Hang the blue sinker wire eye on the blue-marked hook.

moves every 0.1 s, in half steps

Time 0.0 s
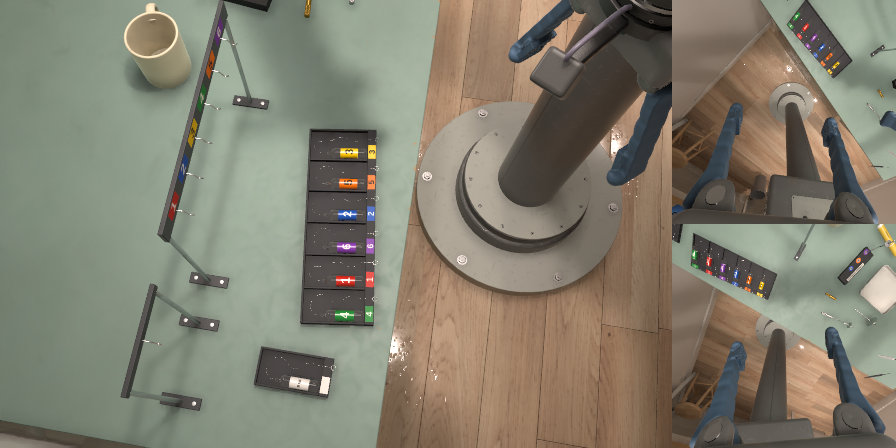C572 R514646375500600500448500585124e489591454 L554632316500600500448500585124e609589258

L500500500500500500460
L493510500499502502460
L482528503498506503460
L464554506494512506500
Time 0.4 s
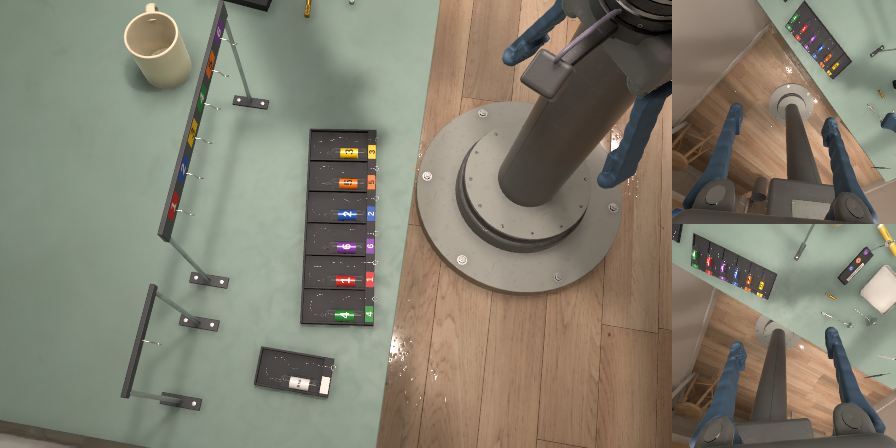C572 R515646375500600500448500585124e489591454 L552635316499600499449500586119e608590258

L446576507491516511500
L434594509489520514460
L428604510488522516460
L426608511488524516460
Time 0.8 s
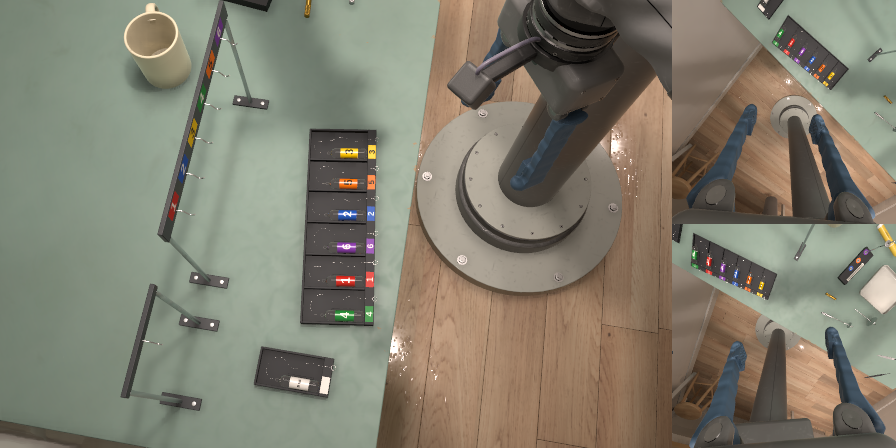C572 R515646375500600500448500585124e489591454 L540652318491599493460503592084e601597259

L426610511488524516460
L426610511487524518460e452562513
L427612512487524518468
L427614512487526518500
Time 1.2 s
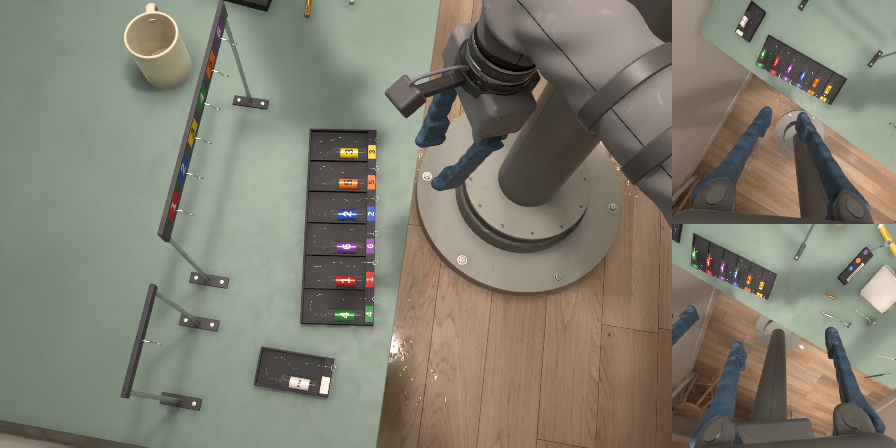C572 R514646375500600500448500585124e489591454 L527672320481597488474507596028e592607262

L430614511487526518500
L431614510487524518500
L433614511487524518500e465550523
L435616510487524518500e464544525
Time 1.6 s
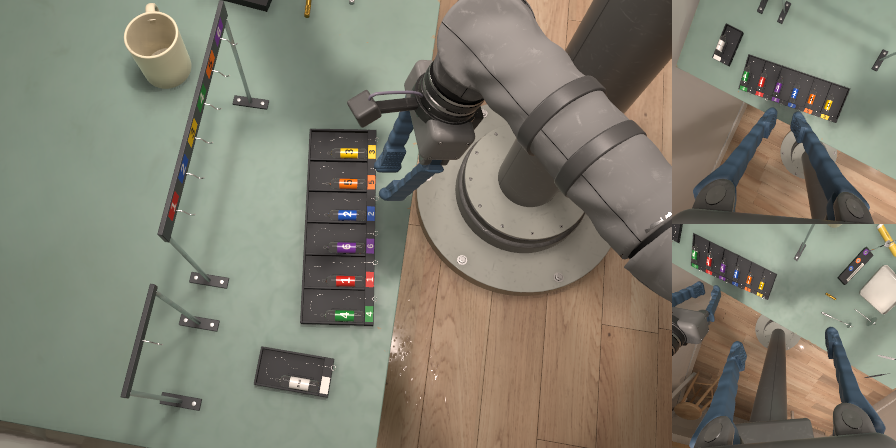C572 R514646375500600500448500585124e489591454 L514695323468593484489514598023e583618267

L438616509487524518500e465536528
L445610509488522516500e470542526
L454596507492520514500
L466576505493516512500e484538518
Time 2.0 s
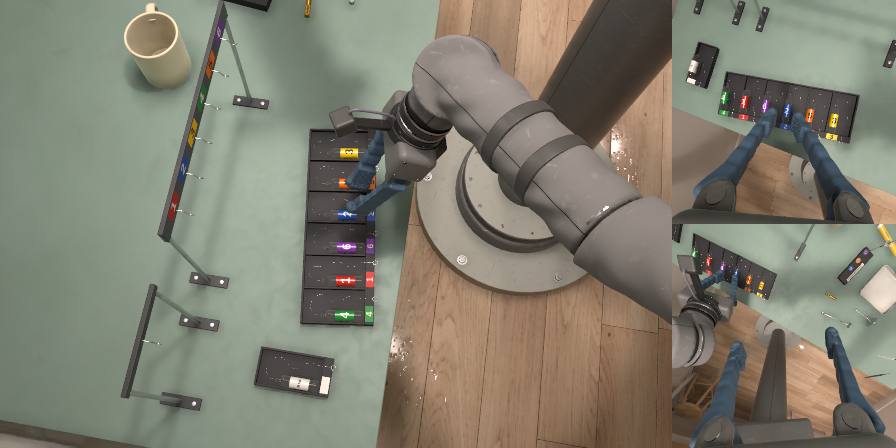C572 R514646375500600500448500585124e489591454 L506711324460590483499519598023e579624271

L476554502495512509500e485516514
L486532501496508507500e487500511
L493516500
hold
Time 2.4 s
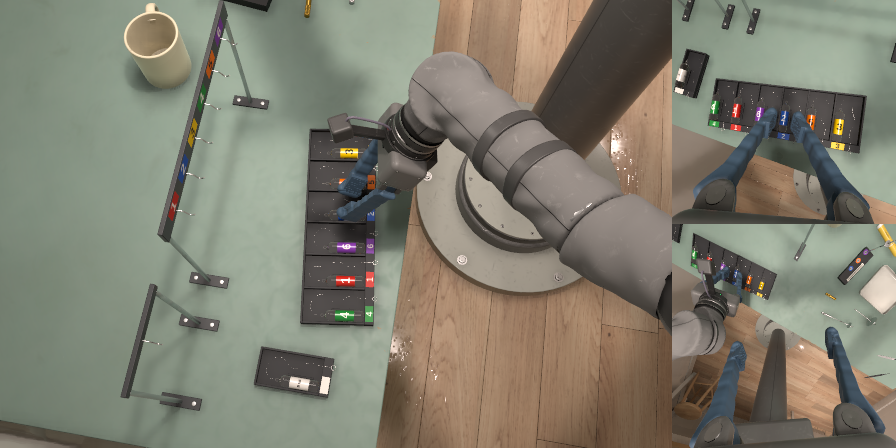C572 R514646375500600500448500585124e489591454 L503717324456588482503521598023e576626273

hold
hold
L490510497
L481520496
L479528497
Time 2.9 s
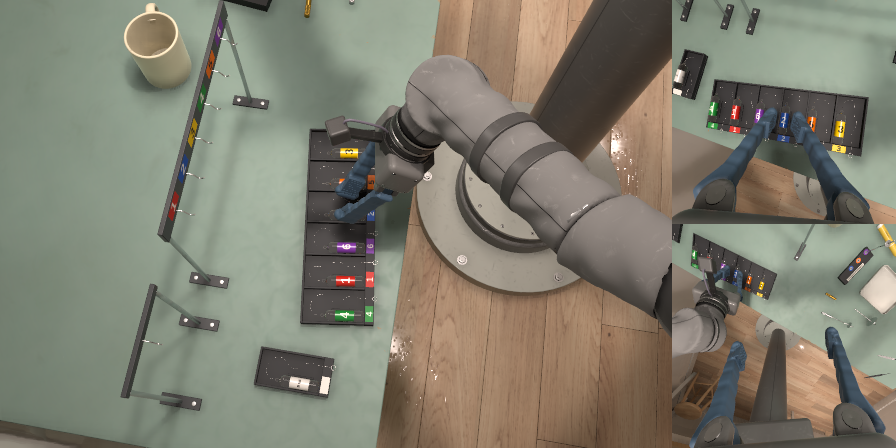C572 R514646375500600500448500585124e489591454 L502718324456588482503521598023e576627274

L482528499
L489526498
L492522498
L496520500
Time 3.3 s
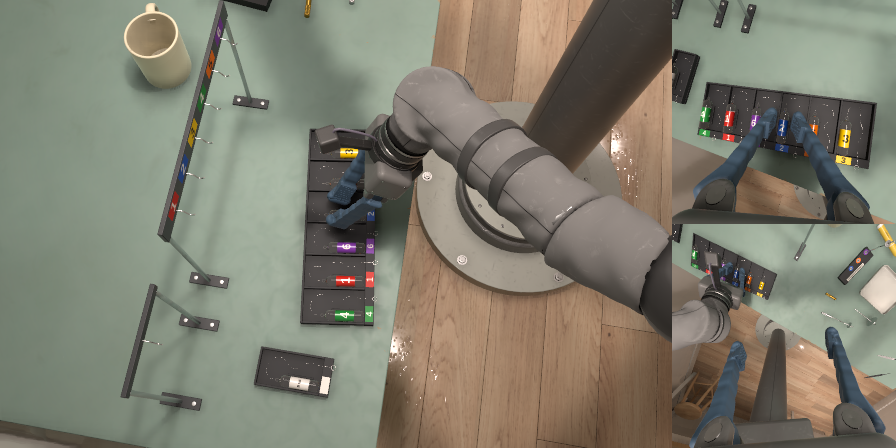C572 R514646375500600500448500585124e489591454 L499723324456588482503521598023e575630276

L497518501
hold
hold
L500504500500502500488
hold
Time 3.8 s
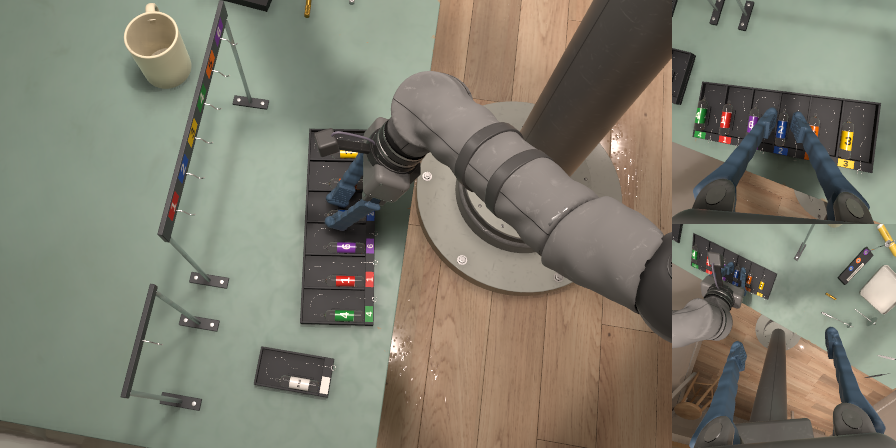C572 R515646375500600500448500585124e489591454 L499725324455588483503521598023e575632276

hold
hold
hold
hold
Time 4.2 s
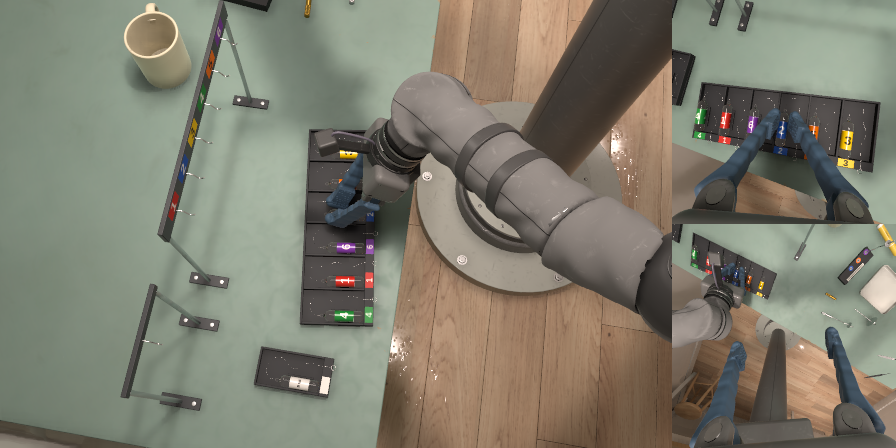C572 R515646375500600500448500585124e489591454 L499725324455588483504521598013e575631276

L502486504
L504468505
L508448510
L515442514502498501500
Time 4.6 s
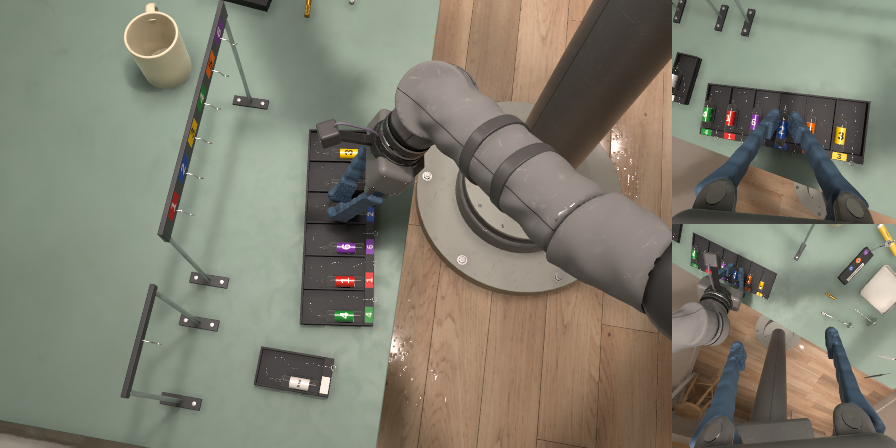C572 R514646375500600500448500585124e489591454 L500719325455588483504521598013e575628275

L521444520502498504500
L526450523502496504500
L529458522501496505500
L528462519503496507500
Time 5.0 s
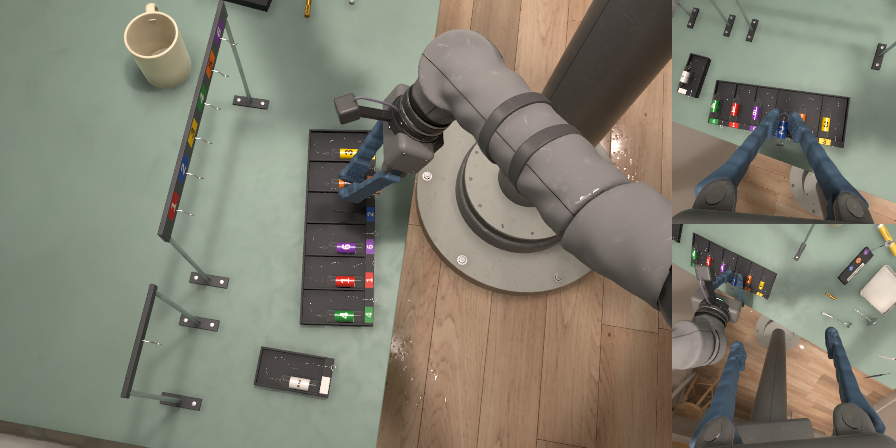C572 R514646375500600500448500585124e489591454 L505710329453587483501520598013e575623274

L525468513502496508500
L521470508504496509500
L516470505504496509500
L511464502504496509500
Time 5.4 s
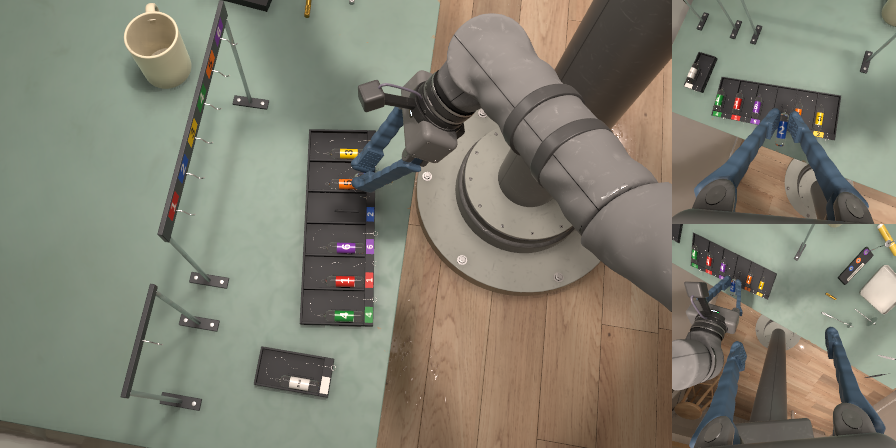C572 R514646375500600500448500585124e489591454 L508705330448584484498517599013e578620271

L506454501503494511500e510468492
L502444501504494512500e507456492
L500432500504494512500e510450492
L497420498504494512500
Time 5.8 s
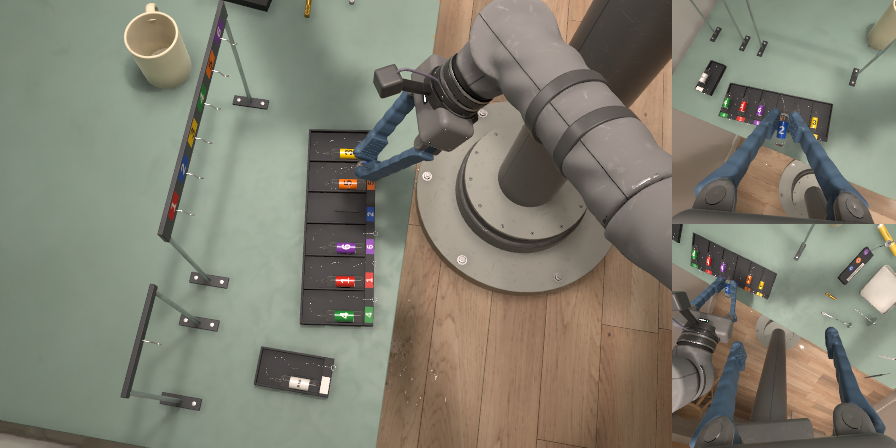C572 R514646375500600500448500585124e489591454 L509694330443581484493514599013e579614270

L491404495504494512500
L485392491504494512500
L479386485504494512500
L474386482504494512500
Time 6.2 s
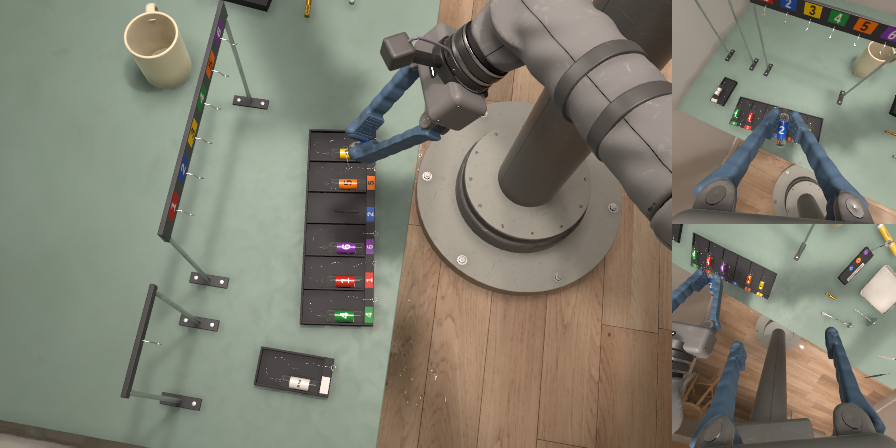C572 R514646375500600500448500585124e489591454 L506675328438577485488510599013e583604267

L469392481504494512500
L463402480504494512500
L456410476504494512500
L448418471503494514500
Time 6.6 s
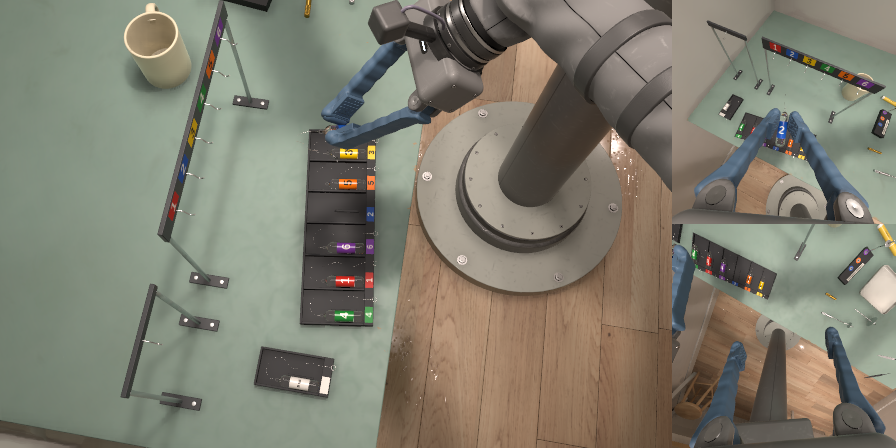C572 R514646375500600500448500585124e489591454 L499658325433572484484506599013e587596266

L445426471503496514500
L445438471504496512500
L447446475503496511500
L448456478504496509500
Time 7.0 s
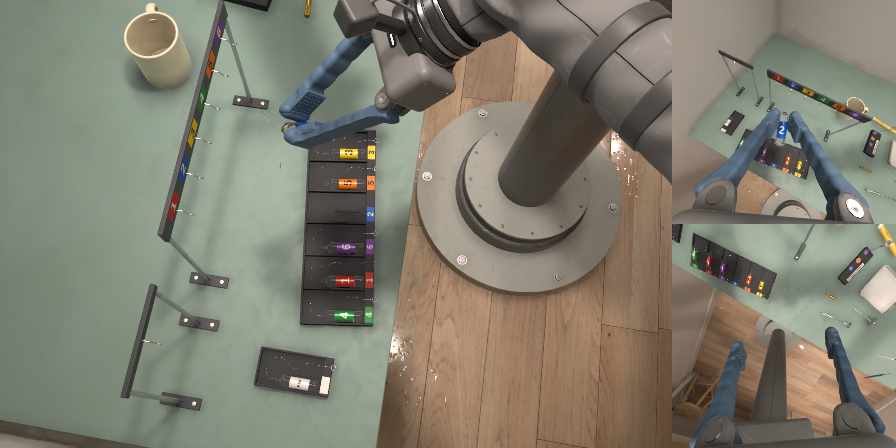C572 R515646375500600500448500585124e489591454 L489647320428568484481503598013e589593266

L451464484504496509500e490506505
L453474485502496508500
L453484488
L453488493500498504500
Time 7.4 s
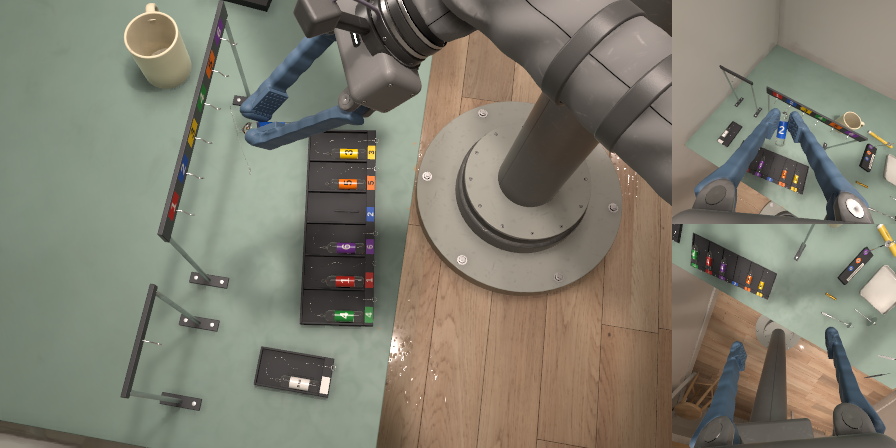C572 R515646375500600500448500585124e489591454 L481642318426565483479501598013e586594267

L457494497501500503500
L463496499501500503500
L471498499
L476500502
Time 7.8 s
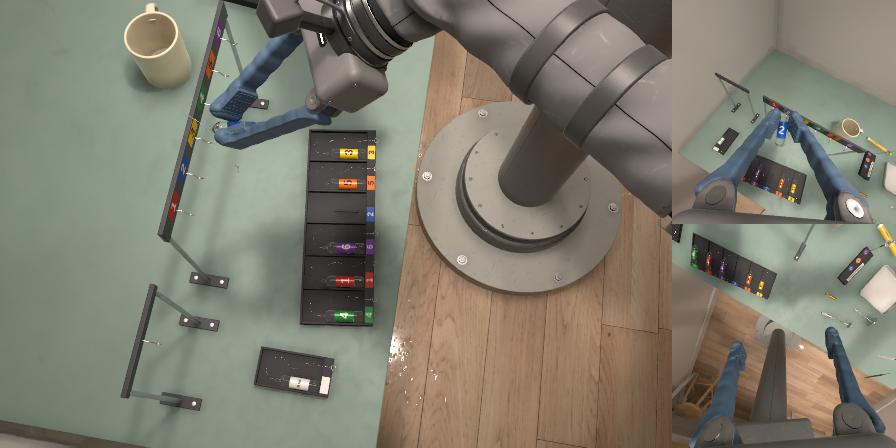C572 R514646375500600500448500585124e489591454 L474642317425565484479500598013e583595270

L483500501
L490500501
L495500501
hold
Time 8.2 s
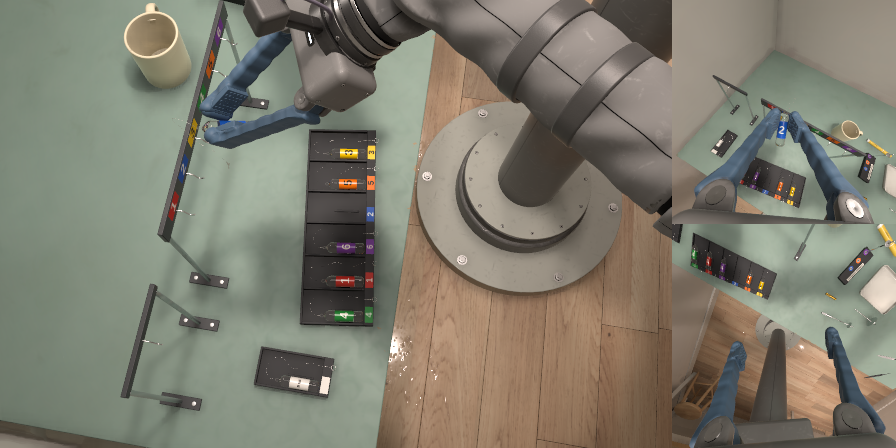C572 R514646375500600500448500585124e489591454 L472642318425564484479500598013e581595271

hold
hold
hold
hold
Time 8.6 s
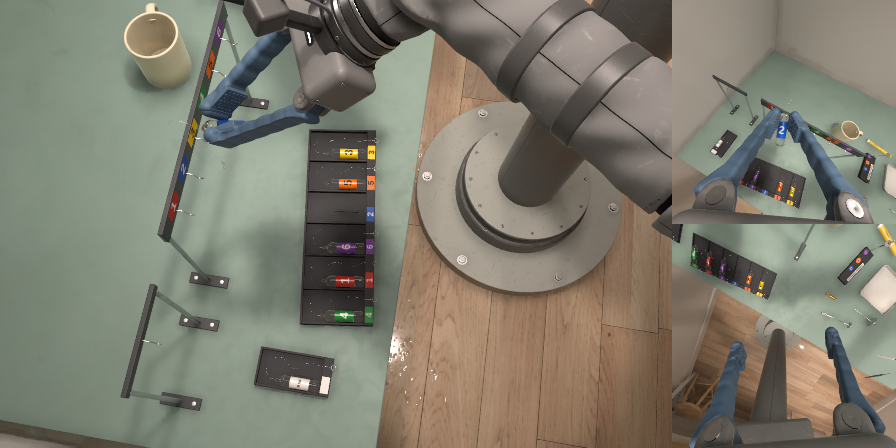C572 R514646375500600500448500585124e489591454 L472642318425564484479500598013e581595271

hold
hold
hold
hold
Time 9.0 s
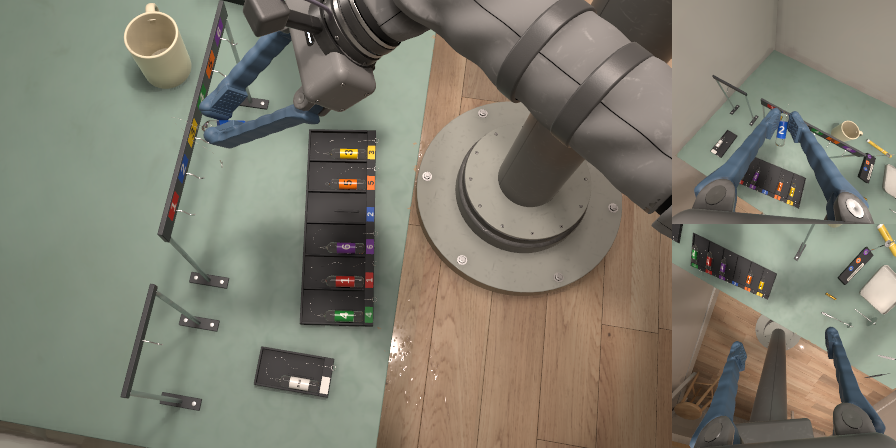C572 R514646375500600500448500585124e489591454 L472642318425564484479500598013e581595271

hold
L502508501
L503518502
L501532503
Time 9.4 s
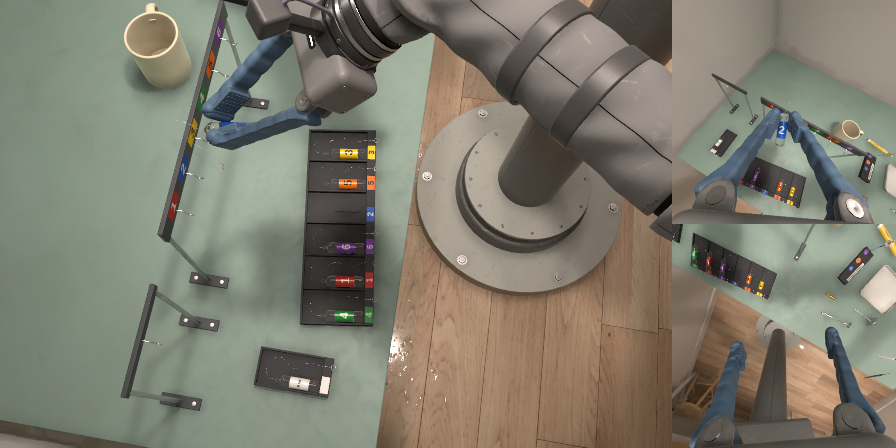C572 R514646375500600500448500585124e489591454 L473644318425564484479500598013e581596271

L496538502
L491542504
L489540503
L486534501
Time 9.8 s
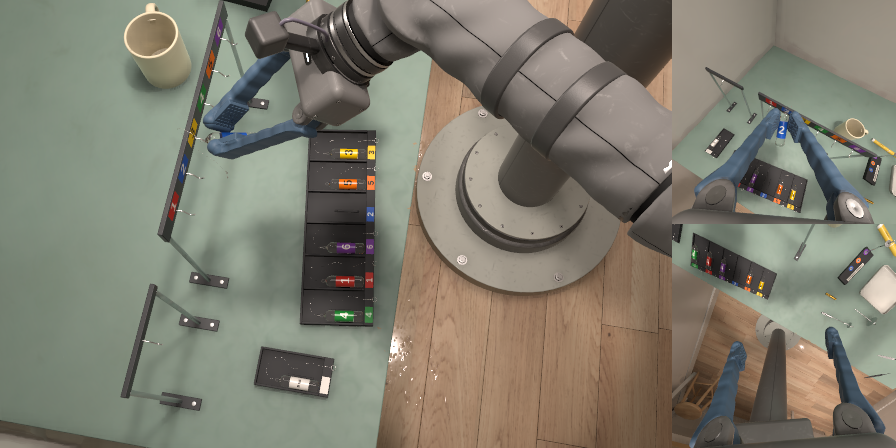C572 R514646375500600500448500585124e489591454 L471651319425564484479500598013e579599271

L484528500
L477516500
L473508502
L467504504
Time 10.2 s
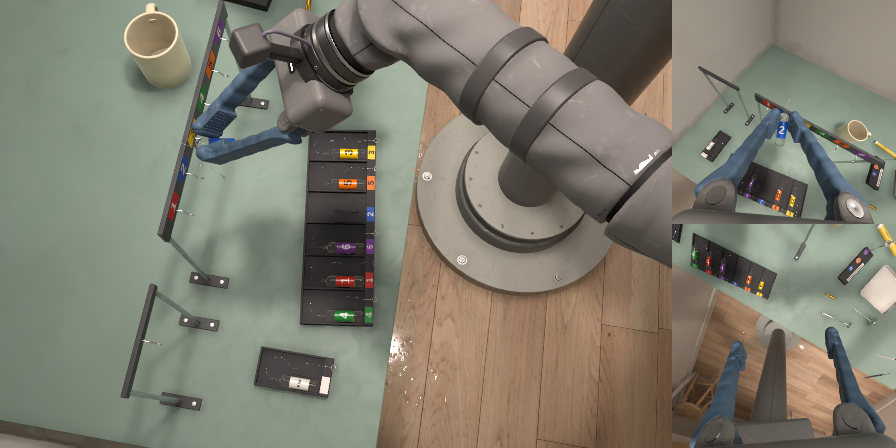C572 R514646375500600500448500585124e489591454 L467654319425564484479500598013e577602273

L464504502
L464504502
L468506502
L476506502
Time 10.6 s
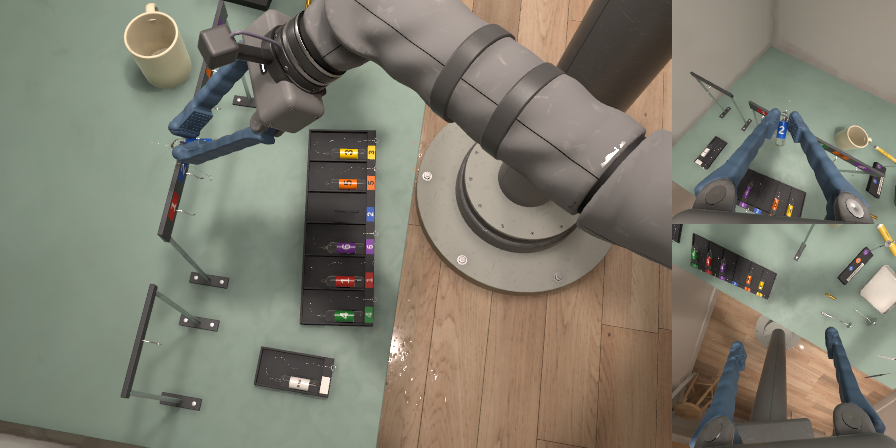C572 R514646375500600500448500585124e489591454 L461655319425565484479500598013e573603276

L483506501
L488504500
L493504500
hold
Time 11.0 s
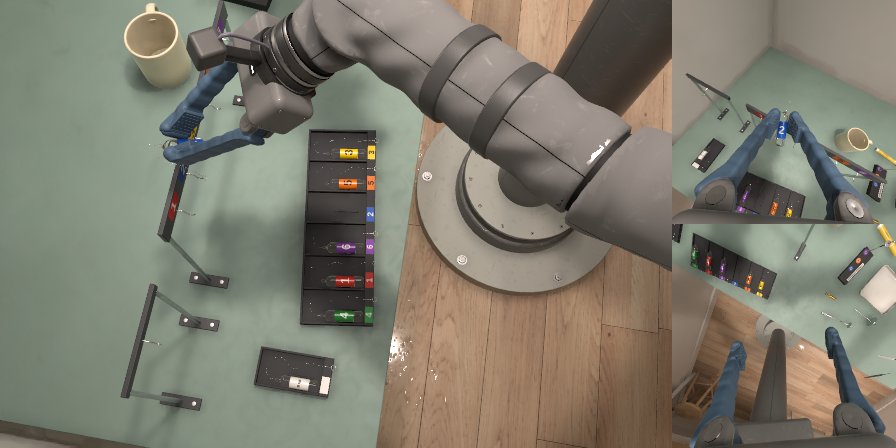C572 R514646375500600500448500585124e489591454 L459655319425564484479500598013e572604277

hold
hold
hold
hold
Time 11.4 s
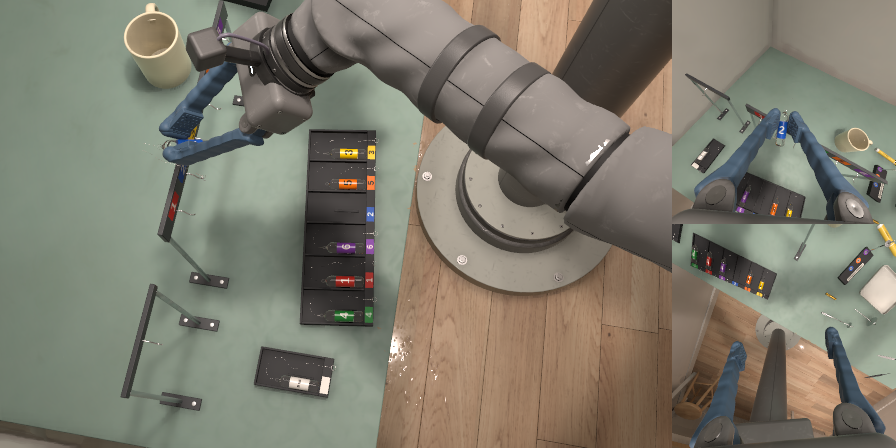C572 R514646375500600500448500585124e489591454 L459655319425564484479500598013e571604278

L498502499
hold
hold
L500502500
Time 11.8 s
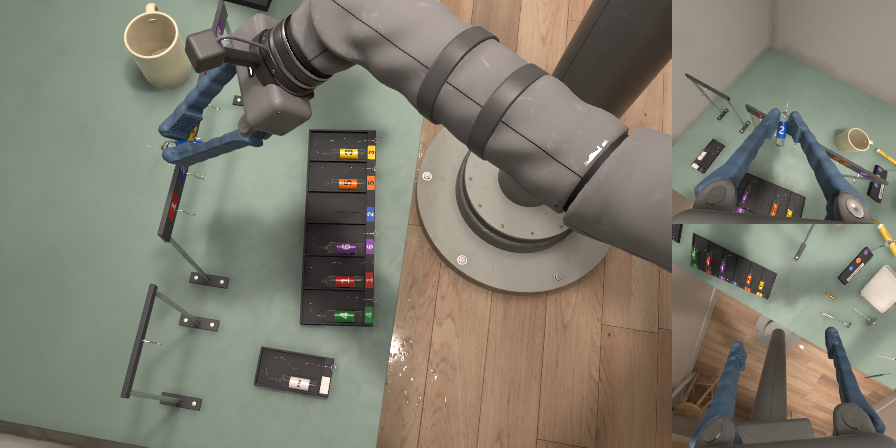C572 R514646375500600500448500585124e489591454 L458656319425564484479500598013e571604278

hold
L502502501
L502502501
L503502499
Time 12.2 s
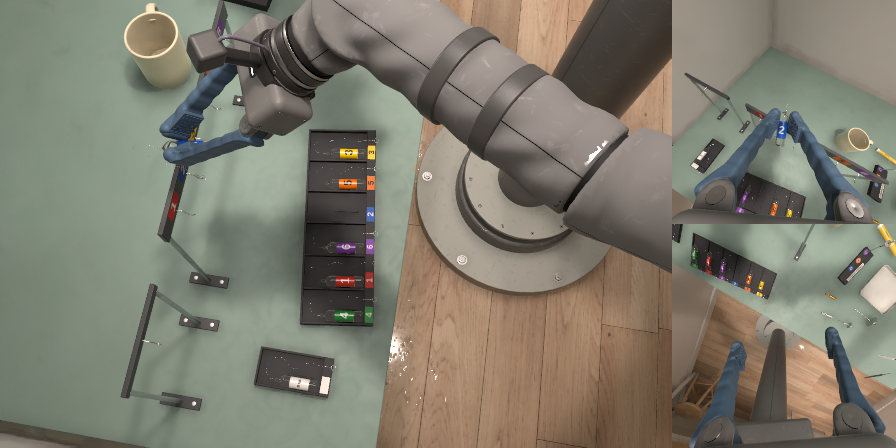C572 R514646375500600500448500585124e489591454 L459656319425564484479500598013e571604278

L503502499
L505502499
L507502500
L510500499
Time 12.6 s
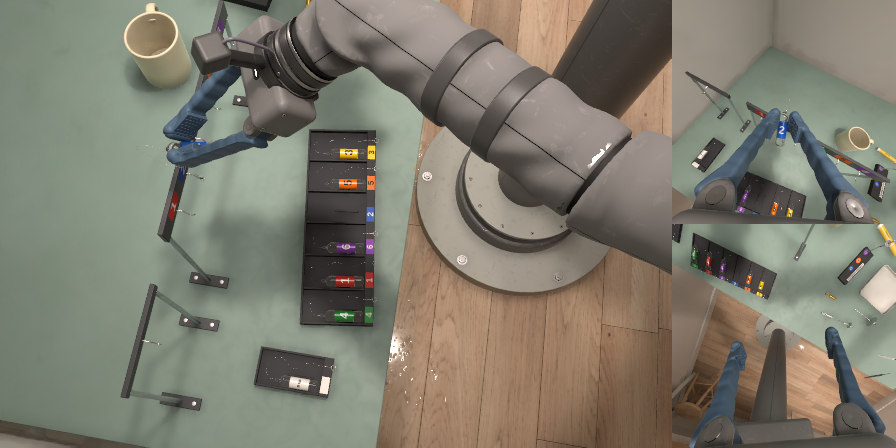C572 R514646375500600500448500585124e489591454 L460657319425564484479500598013e572604277

L510498499
L510498499
L511498497
L511498493
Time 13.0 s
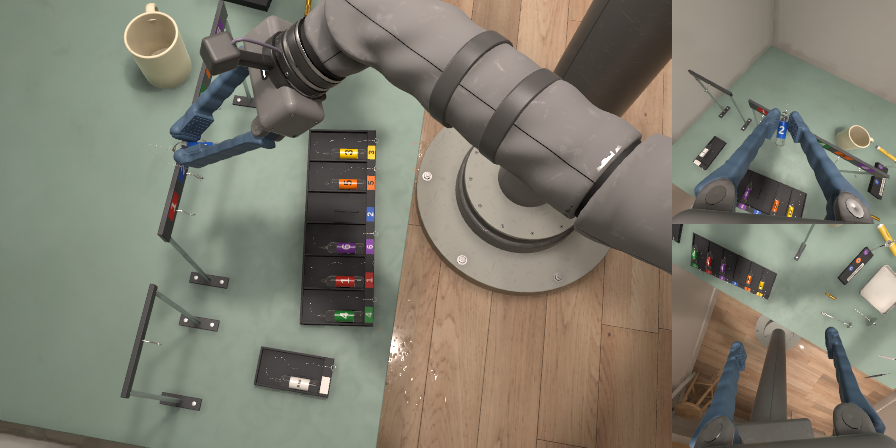C572 R514646375500600500448500585124e489591454 L461656319425564484479500598013e573604276

L510498487
L510498476500502500500
L511498462500504500500
L519502453502506501500e542518465
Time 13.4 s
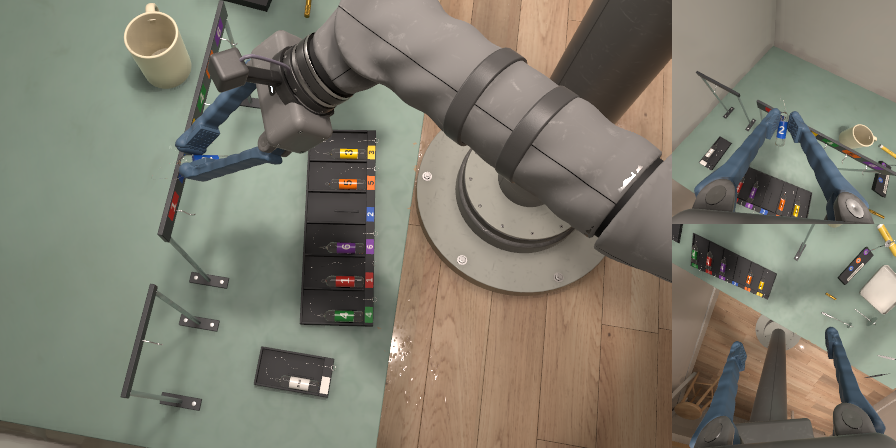C572 R514646375500600500448500585124e489591454 L463656314425564485480500598013e576604273

L526512450501508503500
L534526448501512503500
L538536446500514504500
L543550451500516504500
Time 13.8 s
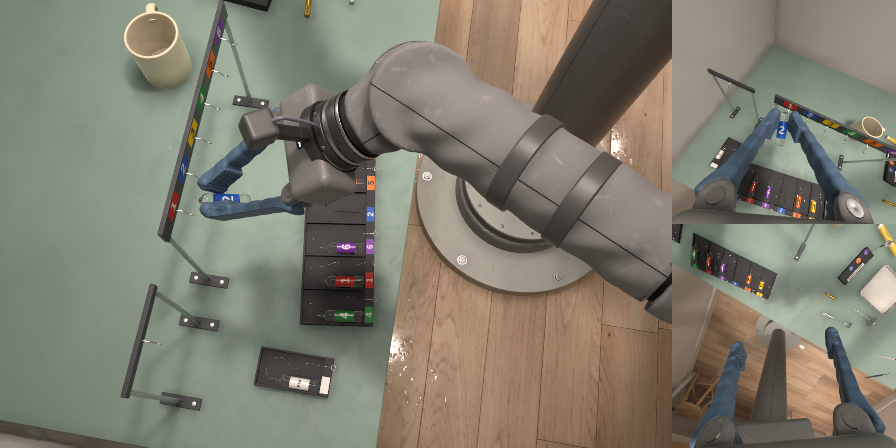C572 R514646375500600500448500585124e489591454 L469661305423563490487500599013e586609265

L546560458501518505500
L543572475501520505500
L536580487501522505500
L526588499500524507500
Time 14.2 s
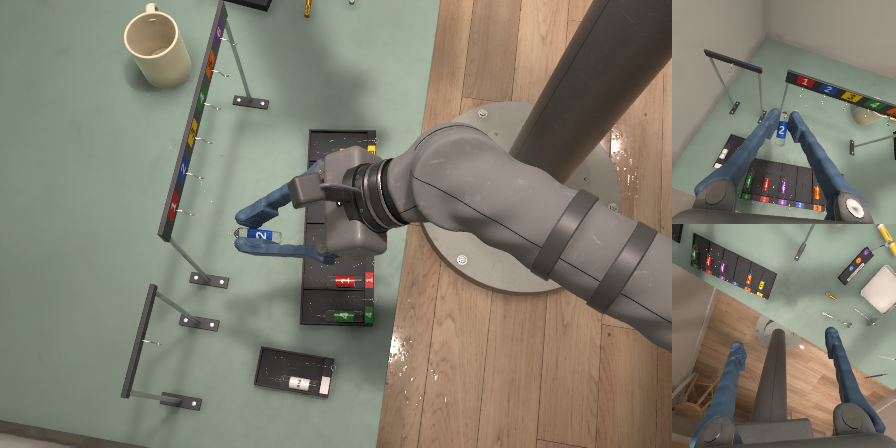C572 R514646375500600500448500585124e489591454 L477675300420560502502499600013e600621258

L517592506500524507500
L504594516500524507500
L491594527500524507500
L476590539500526507500
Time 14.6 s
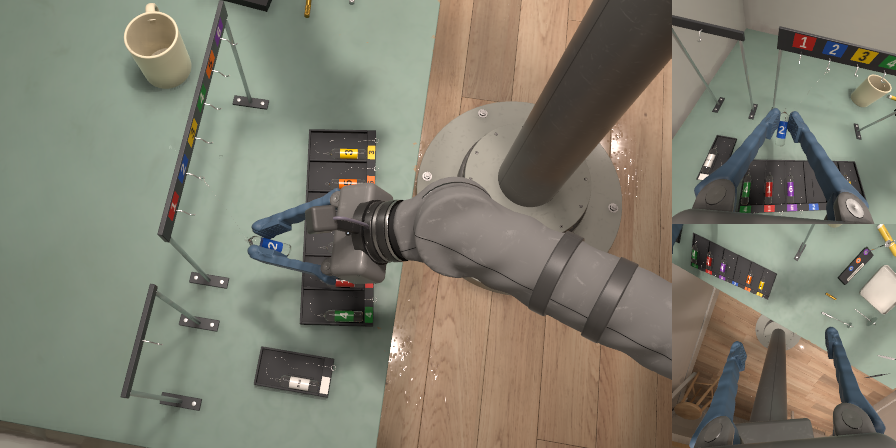C572 R514646375500600500448500585124e489591454 L476690303419557513515499599013e601629258

L466582545500524507500
L454572549500522507500
L447562550501520505500
L448550543500516504500
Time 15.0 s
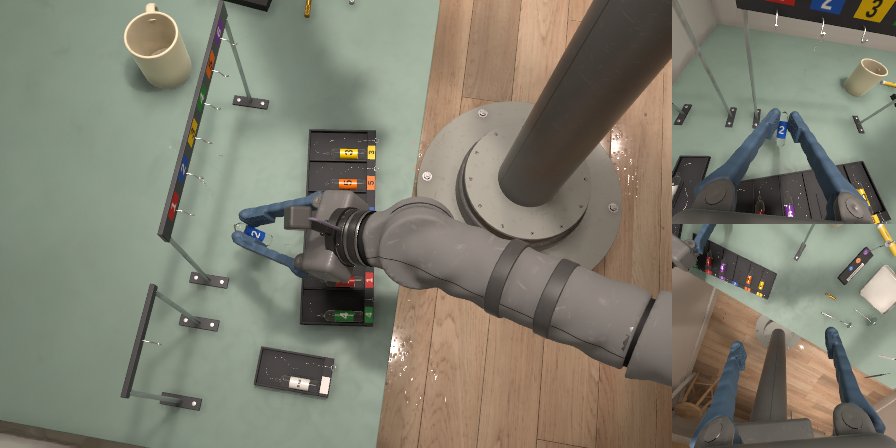C572 R514646375500600500448500585124e489591454 L468703312419554524528499596013e593637264

L455538536501510503500
L464528529
L468524525500502500500
L471516520
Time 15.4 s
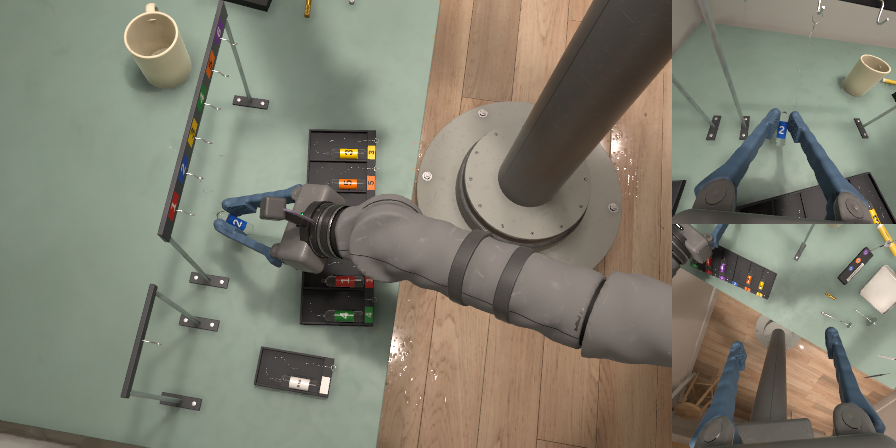C572 R514646375500600500448500585124e489591454 L462708317420553527532499595013e585640270

L476512513
L484506507
hold
hold
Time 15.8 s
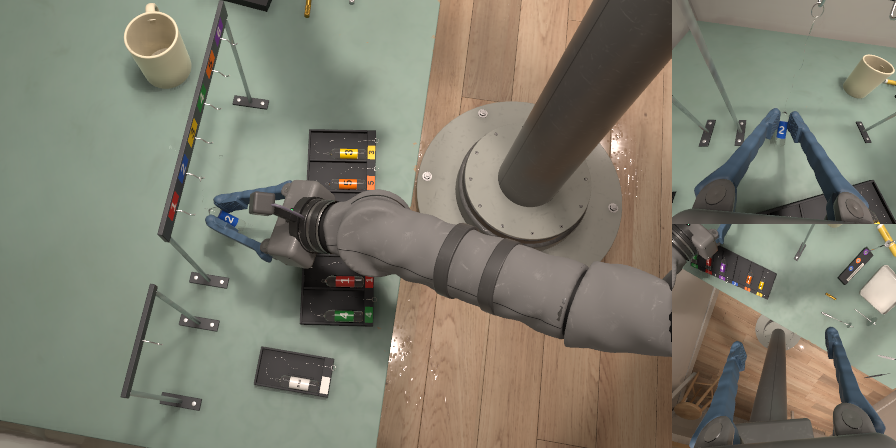C572 R514646375500600500448500585124e489591454 L459709319420553527532500595013e582641272

hold
hold
hold
hold
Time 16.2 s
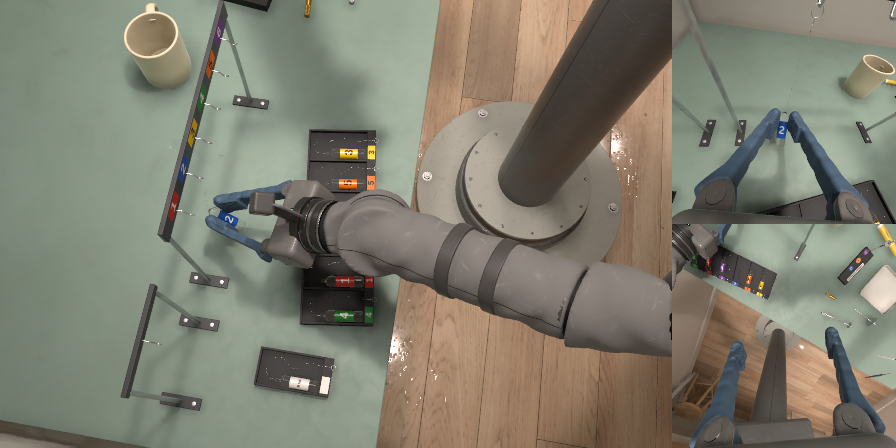C572 R514646375500600500448500585124e489591454 L459709319420553527532500595013e582641272

hold
hold
hold
hold
